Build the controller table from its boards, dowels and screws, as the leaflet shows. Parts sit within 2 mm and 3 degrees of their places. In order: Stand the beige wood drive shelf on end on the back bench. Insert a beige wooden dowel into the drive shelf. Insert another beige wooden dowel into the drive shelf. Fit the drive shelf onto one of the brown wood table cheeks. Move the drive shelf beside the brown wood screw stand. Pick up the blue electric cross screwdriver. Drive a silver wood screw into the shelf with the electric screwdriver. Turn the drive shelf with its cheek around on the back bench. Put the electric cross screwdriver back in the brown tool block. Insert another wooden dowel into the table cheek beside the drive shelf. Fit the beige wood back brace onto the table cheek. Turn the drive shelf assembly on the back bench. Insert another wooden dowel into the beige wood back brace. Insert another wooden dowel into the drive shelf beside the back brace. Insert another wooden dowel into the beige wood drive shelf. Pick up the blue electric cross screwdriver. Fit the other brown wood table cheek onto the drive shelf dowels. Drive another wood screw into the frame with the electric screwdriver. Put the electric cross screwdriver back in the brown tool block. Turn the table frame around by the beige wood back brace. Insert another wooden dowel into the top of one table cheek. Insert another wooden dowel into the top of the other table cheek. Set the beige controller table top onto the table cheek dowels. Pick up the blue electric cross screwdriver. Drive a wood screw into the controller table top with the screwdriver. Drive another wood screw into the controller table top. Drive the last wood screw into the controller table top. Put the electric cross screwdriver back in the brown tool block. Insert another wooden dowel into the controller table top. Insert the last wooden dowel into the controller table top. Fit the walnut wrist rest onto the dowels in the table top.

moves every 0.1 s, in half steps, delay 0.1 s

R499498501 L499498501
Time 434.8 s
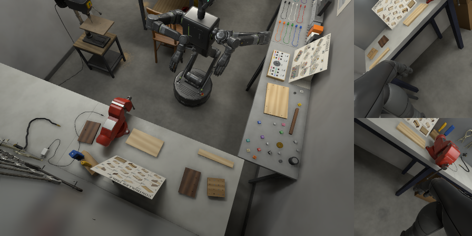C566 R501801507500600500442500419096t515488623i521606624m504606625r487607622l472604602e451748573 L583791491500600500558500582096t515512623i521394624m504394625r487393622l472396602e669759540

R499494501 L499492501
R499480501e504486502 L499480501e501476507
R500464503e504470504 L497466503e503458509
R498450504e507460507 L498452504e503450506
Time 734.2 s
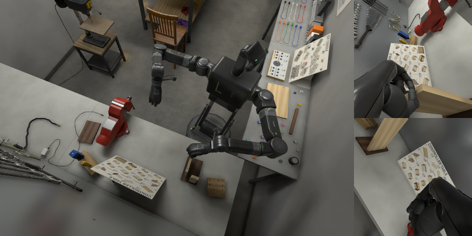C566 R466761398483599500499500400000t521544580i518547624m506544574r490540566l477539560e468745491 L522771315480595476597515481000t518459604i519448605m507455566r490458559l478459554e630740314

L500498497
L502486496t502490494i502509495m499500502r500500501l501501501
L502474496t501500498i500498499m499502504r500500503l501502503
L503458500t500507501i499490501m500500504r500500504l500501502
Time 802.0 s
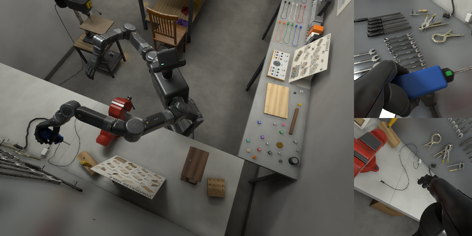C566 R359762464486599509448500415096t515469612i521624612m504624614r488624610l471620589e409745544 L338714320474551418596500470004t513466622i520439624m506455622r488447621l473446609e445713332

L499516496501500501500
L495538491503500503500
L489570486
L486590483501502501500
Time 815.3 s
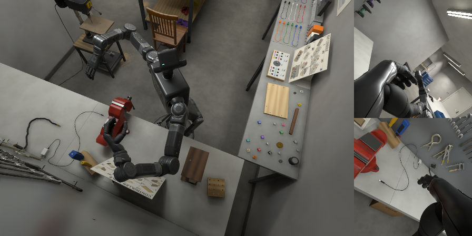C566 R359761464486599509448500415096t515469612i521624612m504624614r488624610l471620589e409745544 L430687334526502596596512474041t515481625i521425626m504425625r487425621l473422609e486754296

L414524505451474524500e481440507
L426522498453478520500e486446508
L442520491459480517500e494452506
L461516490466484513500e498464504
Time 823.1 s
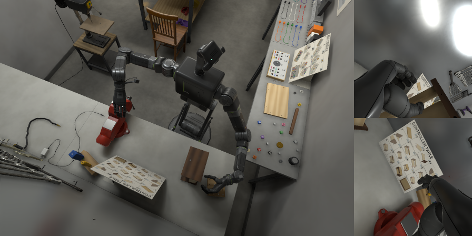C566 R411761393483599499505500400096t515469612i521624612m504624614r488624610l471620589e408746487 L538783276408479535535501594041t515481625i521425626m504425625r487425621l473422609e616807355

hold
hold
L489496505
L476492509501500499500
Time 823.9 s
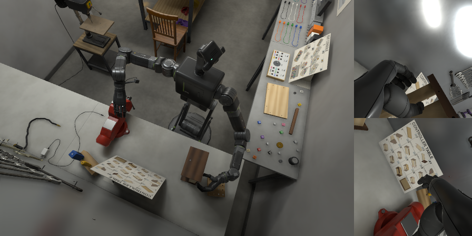C566 R411761393483599499505500400096t515469612i521624612m504624614r488624610l471620589e408746487 L531782279408479533534500594041t515481625i521425626m504425625r487425621l473422609e615808356

L469490513
L474492511
L484494507
hold
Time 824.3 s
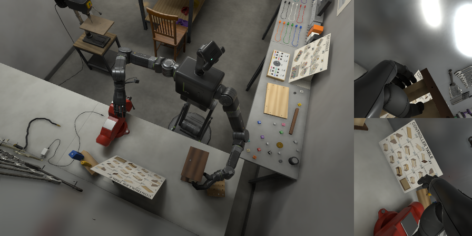C566 R411761393483599499505500400096t515469612i521624612m504624614r488624610l471620589e408746487 L524780281408479533534499594041t515481625i521425626m504425625r487425621l473422609e613808355

hold
Lt500497500i500504500m500502500r500502500l500503500
Lt500494500i500506500m500504500r500505500l500506500
Li500506500m500504501
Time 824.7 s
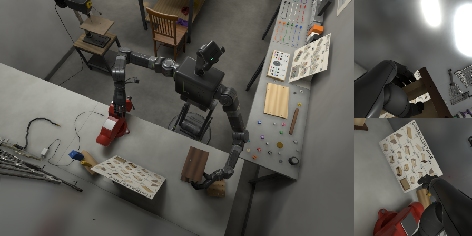C566 R411761393483599499505500400096t515469612i521624612m504624614r488624610l471620589e408746487 L523780281408479533534499594038t515480625i521427626m504426625r487426621l473424609e613808355

Lt500495500i500506500m500504501r500505500l500505500
Lt500496500i500506500m500505500r500505500l500505500
Lt500495500i500506500m500506500r500505500l500505500
Lt500495500i500507500m500506500r500505500l500505500
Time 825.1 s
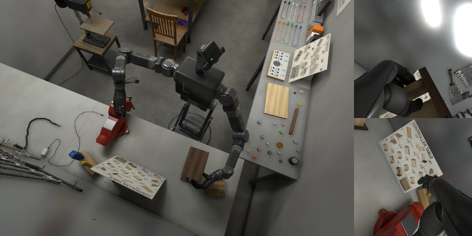C566 R411761393483599499505500400096t515469612i521624612m504624614r488624610l471620589e408746487 L524780281408479533534499594025t515474625i521435626m504432626r487433621l473431609e613808355

Lt500495500i500507500m500506500r500505500l500504500
Lt500495500m500506500r500505500l500505500
Lt500495500i500501499m500506500r500505500l500504500
Lt500495500m500506500r500505500l500504500
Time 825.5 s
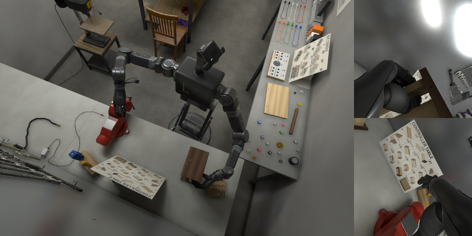C566 R411761393483599499505500400096t515469612i521624612m504624614r488624610l471620589e408746487 L524780281408479533534499594013t515468625i521440627m504439626r487439621l473437609e613808355

Lt501491497i500509497m500503498r500503500l500507500
Lt503474489i499519494m500508496r501504499l500507500
Lt506459477i498526489m501512493r501507497l501502500
Lt506455473i498527487m501513493r501507497l501504499
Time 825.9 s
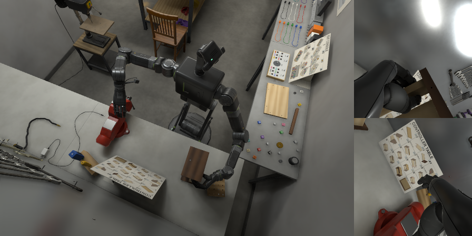C566 R411762393483599499505500400096t515469612i521624612m504624614r488624610l471620589e408746487 L524780281408479533534500594009t515466624i521442626m504441626r488441622l472442610e613808355

L501498504500500500500t506455473i498528487m501513494
Lm500513494
Li498528486l501504499
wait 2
L484494509499502493500
L466488516496502484500e522470477
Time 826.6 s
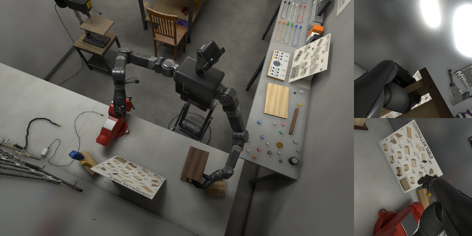C566 R411762393483599499505500400096t515469612i521624612m504624614r488624610l471620589e408746487 L524780281408479533533501594008t515465624i521442626m503442625r488441622l472442610e612809355

L440484524492500474500
L424482531490500466500
L411486534488500461500
L411492534487500460500
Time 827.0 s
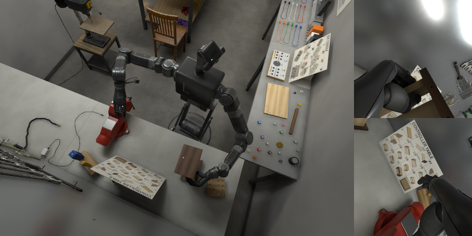C566 R412761393483599499505500400096t515469612i521624612m504624614r488624610l471620589e408746487 L513777285406496534534501594008t515465624i521442626m503442625r488442621l472442610e616800348

L414500535487500460500
L416508533487500460500e460448449
L417514532488500461500
L417520532490498460500
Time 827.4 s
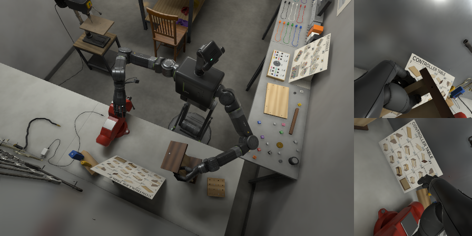C566 R411761393483599499505500400096t515469612i521624612m504624614r488624610l471620589e408746487 L494778292409525533534501594008t515466624i521442626m503442625r488442621l472442610e613784335

L419528530487498460500
L421534530487498460500
L423540529487498460500
L426544529488498461500
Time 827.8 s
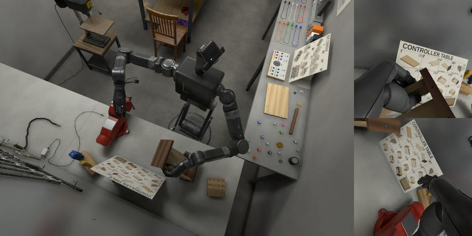C566 R411762393483599499505500400096t515469612i521624612m504624614r488624610l471620589e408746487 L476784298420552529534501594008t515466624i521442626m503442625r488442621l472443609e596784329

L430546528487498463500
L434548529487500463500e405482493
L437554527487500463500e405480499
L441558525487498463500e404484506
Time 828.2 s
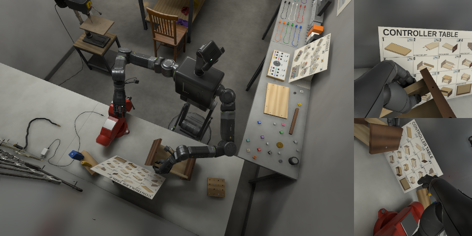C566 R411762393483599499505500400096t515469612i521624612m504624614r488624610l471620589e408746487 L461796303437575523534500594008t515466624i521442626m503442625r488442621l472443609e576783327

L446560524485498461500e403488514
L453560520485498464500e409488520
L460556516488498470500l502504499e420490523
L470548512489500474500e433492522
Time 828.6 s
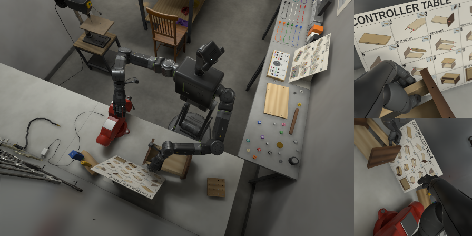C566 R411762393483599499505500400096t515469612i521624612m504624614r488624610l471620589e408746487 L450811308460591515534500594008t515466624i521443626m503442625r488442621l472443609e557780329

L480534508492500480500e449494518
L489522505495498486500e463496516
L494518506497498491500e473498512
L494514506499498493500
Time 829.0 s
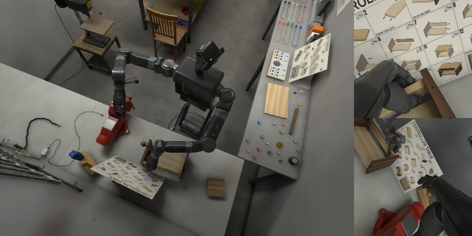C566 R411762393483599499505500400096t515469612i521624612m504624614r488624610l471620589e408746487 L446821309475596509534500594008t515466624i521443626m503442625r488442621l473443609e546780333

L496512504497498494500
L497508503497500494500
L501504501
L501504501500498497500
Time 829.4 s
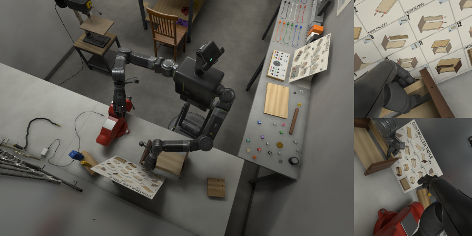C566 R411762393483599499505500400096t515469612i521624612m504624614r488624610l471620589e408746487 L444824310479598508534500594008t515466624i521443626m503442625r488442621l473443610e543779335

hold
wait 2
L501506501t502475490i499514495m501506498r500503499l501502499
L503502503t501500500i500501500m500501500r500501500l500501500
L506486500t500501500i500499500m500499500r500499500l500499500
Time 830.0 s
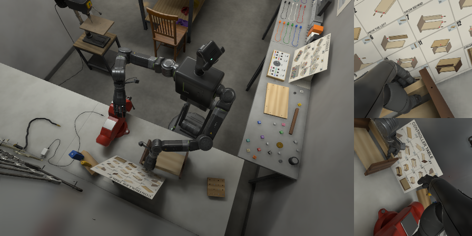C566 R411762393483599499505500400096t515469612i521624612m504624614r488624610l471620589e408746487 L444824310480598507534500594009t515466624i521443626m504442625r488442621l472443610e542779335

L510466499t500501500i500499500m500498500r500498500l500498500
L514442498t500500499i500498499m500498499r500497500l500497500
L518430496t500501499i500497499m500497499r500497500l500497500
L514438498t500506499i500492499m500492499r500492500l500490500
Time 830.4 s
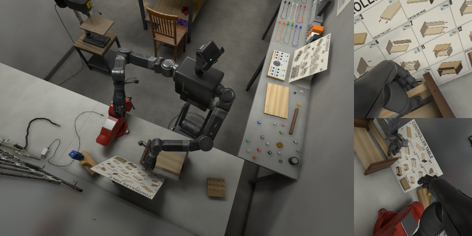C566 R411762393484599499505500400096t515469612i521624612m504624614r488624610l471620589e408746487 L445818309480598507534500594014t515469625i521440626m504440626r487440622l472441610e543777334

L509454497t500511500i500488500m500488500r500489500l500489500
L503478500i500489500r500489500l500491500
Li500494500r500494500l500492499
Lt500501500
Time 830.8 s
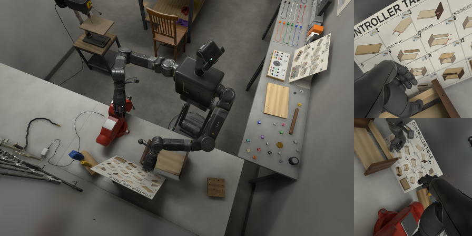C566 R411762393483599499505500400096t515469612i521624612m504624614r488624610l471620589e408746487 L447808309480598507534500594034t515478624i521429625m504429625r487429622l472430610e544773332

hold
L504496502
Lt500501500i500499500m500501500e500492497
Lt500508502i499490502m501508496r500506498l501502500
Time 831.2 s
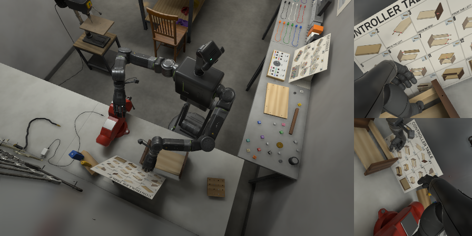C566 R411762393483599499505500400096t515469612i521624612m504624614r488624610l471620589e408746487 L447808309481598508534499594037t515479624i521427625m504427625r487427622l472424609e544773332

L503498500t500519502i497479502m501521480r501519487l503515497
Lt500527500i495474499m502527461r502530468l506530483
Lt500524497i495479496m502518457r502526454l506533462
Lm501506473r501511462l503519458
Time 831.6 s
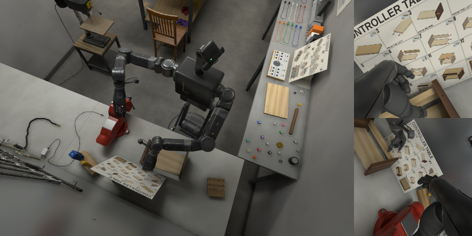C566 R411762393483599499505500400096t515469612i521624612m504624614r488624610l471620589e408746487 L447808309481598507534499594055t515498626i518405627m505450602r488448606l476442603e544772331

Lr501502479l501504472
Li500498499m500500497l500499488
hold
L510490499499498499500t500495501i500505501r500500499
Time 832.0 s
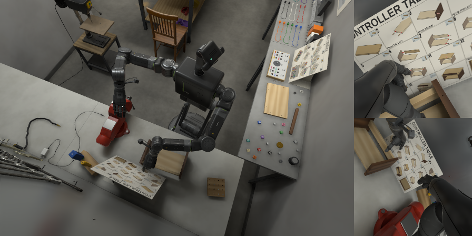C566 R411762393483599499505500400096t515469612i521624612m504624614r488624610l471620589e408746487 L447808309480598507534499594071t515512623i515396624m506456575r490460567l479461561e544772331

L521478496499492496500t500489501i500509500
L538468491500488492500t500487501i500510500
L558464483500484489500t500489498i500507498
L573470478500484489500t500490493i500508490
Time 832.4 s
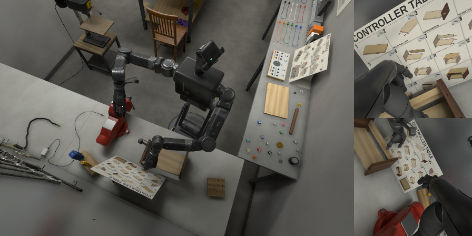C566 R411762393483599499505500400096t515469612i521624612m504624614r488624610l471620589e408746487 L450805308483598506529499596054t515502624i515408626m506456574r490460566l479461560e545770330

L578482475499484490500t501487484i501511482
L581490472499484490500t501490485i501510485
L581496472499486490500t500490490i501510492e549492481
L581498472500488489500t501489496i501510498
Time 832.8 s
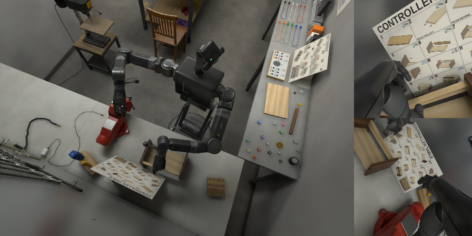C566 R411762393483599499505500400096t515469612i521624612m504624614r488624610l471620589e408746487 L466801303490599504517498598032t516486610i516422609m506456574r490460566l479461560e554769326

L581502472500488492500t501490499i501511500
L581504472500488492500t501490499i501510500
L581506472500488492500i501505500
L581508472499490490500i500504500
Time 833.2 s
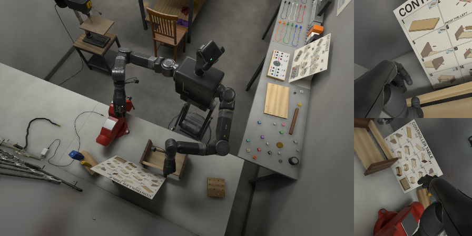C566 R411762393483599499505500400096t515469612i521624612m504624614r488624610l471620589e408746487 L483801297496600503508497600013t517474607i517434608m506456574r490460566l479461560e565769323

L580510471497490491500t500499500i500503499e557498493
L579510472499490493500t500496497i502512495m500500498r500499498l500500498e555496494
L579510472499488493500t500499500i500501500m500500501r500499500l501500500e555498497
L581512472499488493500t501496499i501503499m501500500r500499500l501500500
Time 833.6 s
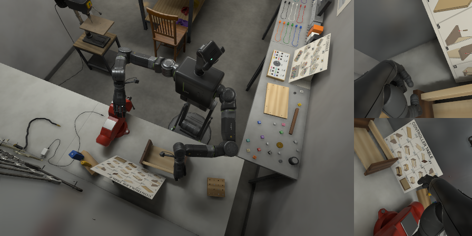C566 R411762393483599499505500400096t515469612i521624612m504624614r488624610l471620589e408746487 L500804291501600502500498600005t517469606i518441607m506456574r490460566l478461559e577769322

L581514472499488493500t500500501i499495502m500500501r500500501l500500501
L579514472500490492500t500500501
L579516470500490492500
L579518470497488491500
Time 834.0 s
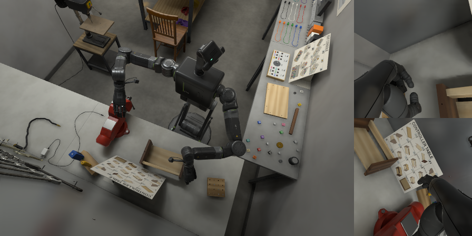C566 R411762393483599499505500400096t515469612i521624612m504624614r488624610l471620589e408746487 L516807285507600502492499600004t518467606i518440607m506457574r490460566l479461560e589769323

L579520472497488491500
L579520472497488491500e549494508
L579522472499488493500
L576524472497488491500
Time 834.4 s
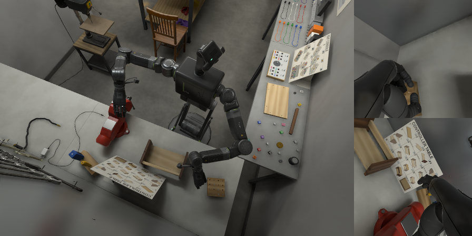C566 R411762393483599499505500400096t515469612i521624612m504624614r488624610l471620589e408746487 L533811279513599501484501599004t518467606i518439607m506457574r490460566l478461560e599769324

L574528474497488491500
L573532472497486491500
L571536474497484491500
L567542475496484490500
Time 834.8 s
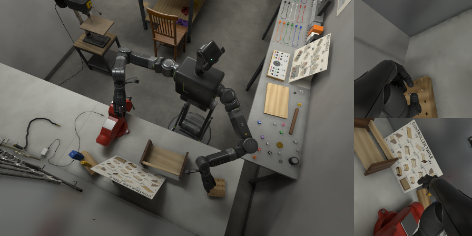C566 R411761393483599499505500400096t515469612i521624612m504624614r488624610l471620589e408746487 L548817273518598501475503597004t518467606i518439607m506457574r490460566l478461560e607770327

L563548476496484490500
L550546483496486490500e504508504
L536540488497488491500
L521524493497492494500
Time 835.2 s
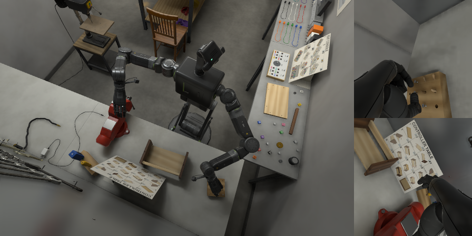C566 R411761393483599499505500400096t515469612i521624612m504624614r488624610l471620589e408746487 L562827269525597502464507593004t518467606i518439607m506457574r490460566l478461560e610772329

L509510497
hold
hold
hold
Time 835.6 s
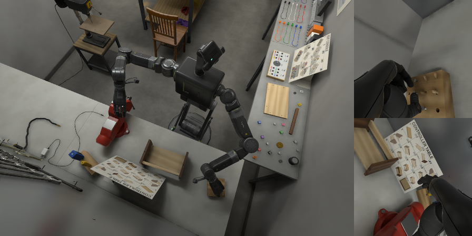C566 R411762393483599499505500400096t515469612i521624612m504624614r488624610l471620589e408746487 L564830267527596502461509592004t518467606i518439607m506457574r490460566l478461560e610773329

L499510501
L497520503
L497524503
L499520501
L499518501
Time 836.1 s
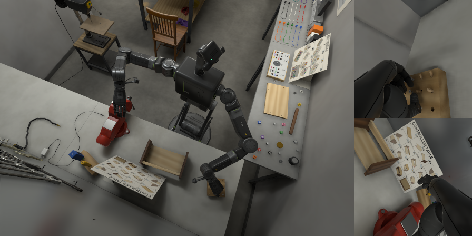C566 R411762393483599499505500400096t515469612i521624612m504624614r488624610l471620589e408746487 L564834268527596502461509592004t518467606i518439607m506457574r490460566l478461560e609774329

L500514500
L500508500501498501500
hold
L501500501500500500500t500501500
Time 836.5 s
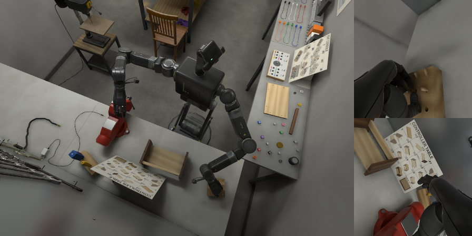C566 R411761393483599499505500400096t515469612i521624612m504624614r488624610l471620589e408746487 L563837268527596502461509592004t517467606i518439607m506457574r490460566l478461560e608776329

hold
hold
hold
Lt501501501
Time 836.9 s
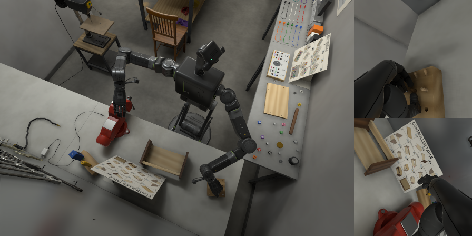C566 R411762393483599499505500400096t515469612i521624612m504624614r488624610l471620589e408746487 L563837268527596502461509592004t517467606i518439607m506457574r490460566l478461560e608776329

hold
hold
hold
Lt500501501
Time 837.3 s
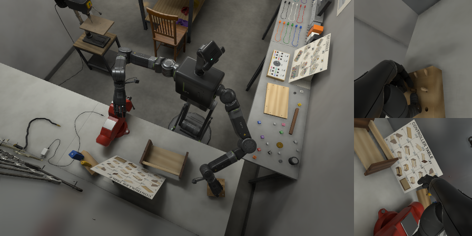C566 R411761393483599499505500400096t515469612i521624612m504624614r488624610l471620589e408746487 L564837268527596502461509592004t518467606i518439607m506457574r490460566l478461560e608776329

hold
Lt500502502
hold
hold
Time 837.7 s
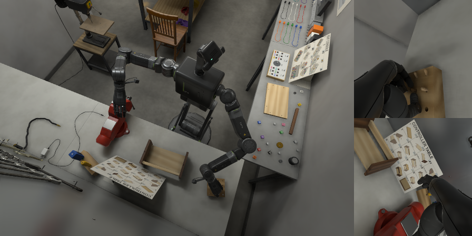C566 R411762393483599499505500400096t515469612i521624612m504624614r488624610l471620589e408746487 L563837268527596502461509592004t518467606i518439607m506457574r490460566l478461560e608776329

hold
hold
hold
hold
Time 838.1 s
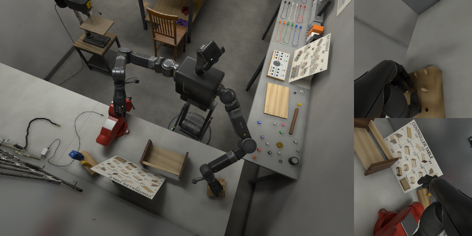C566 R411761393483599499505500400096t515469612i521624612m504624614r488624610l471620589e408746487 L563837268527596502461509592005t518467607i518439607m506457574r490460566l478461560e608776329

hold
hold
Lt500499500i500502500
Lt500496500i500505500
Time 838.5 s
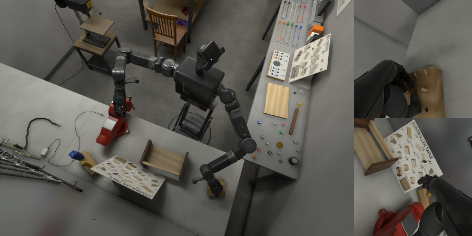C566 R411762393483599499505500400096t515469612i521624612m504624614r488624610l471620589e408746487 L563837268527596502461509592005t518467607i518439607m506457574r490460566l478461560e608776329

hold
Lt500496500i500505500
Li500505500
L501500499i500505500
